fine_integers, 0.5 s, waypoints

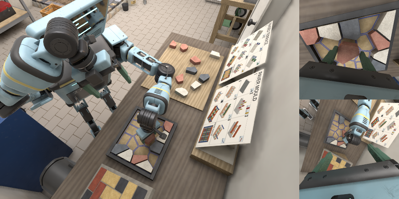R 471 12 495, 19 31 -93, 39 85 36, 110. L 557 90 98, 1 0 -100, 2 -100 0, 67. Base. Camera 819 -101 927, -44 34 -83, 62 78 -1
47110,1175,49538,6438,28993,5306,11000,55675,8957,9838,-31395,-277,-106,6748,0,0,0

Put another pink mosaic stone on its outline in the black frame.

47095,1181,49541,6441,28995,5309,11000,55700,9111,5898,-31461,-148,-11,5766,1,-6,2
